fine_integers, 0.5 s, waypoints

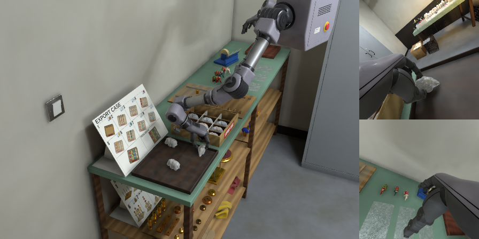R 507 -299 345, 0 0 -100, 100 0 0, 96, tips 15 -12 123, 26 105 124, 5 106 125, -16 106 122, -40 102 103. L 150 547 42, -13 -11 -99, 75 64 -17, 15, tips 15 -26 124, 22 -68 125, 5 -44 73, -11 -40 65, -27 -38 59. Base. Camera -829 1655 1081, 61 -60 -51, -70 -72 0
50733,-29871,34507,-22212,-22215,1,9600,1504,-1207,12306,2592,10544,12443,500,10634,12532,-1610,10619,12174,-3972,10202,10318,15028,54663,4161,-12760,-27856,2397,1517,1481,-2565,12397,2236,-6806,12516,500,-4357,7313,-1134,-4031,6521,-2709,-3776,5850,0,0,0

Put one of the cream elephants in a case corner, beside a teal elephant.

50729,-29861,34505,-22212,-22213,1,9600,1499,-1201,12307,2592,10539,12445,500,10631,12533,-1610,10615,12175,-3972,10200,10320,15192,54451,7192,-12584,-28012,2350,17,1740,-4824,11745,2037,-4663,11817,500,-4362,6718,-1140,-4032,5973,-2713,-3776,5440,-19,58,3
